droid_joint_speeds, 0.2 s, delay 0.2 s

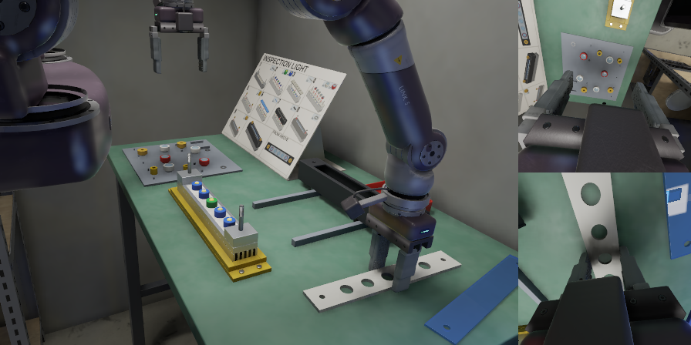R joints 10 66 20 60 0 33 -8, 536 -272 7, 0 0 -100, -3 -100 0, 45. L joints 11 20 -10 137 0 33 -100, 349 244 269, 0 0 -100, -100 -1 0, 94. Torso joints 834. Base. Camera 81 -643 405, 44 81 -39, 89 -46 5

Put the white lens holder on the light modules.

[0.00, -0.06, 0.01, 0.04, 0.00, 0.01, 0.00, 0.63, 0.00, 0.00, 0.00, 0.00, 0.00, 0.00, 0.00, 0.00, 0.000, 0.000, 0.000, 0.00]
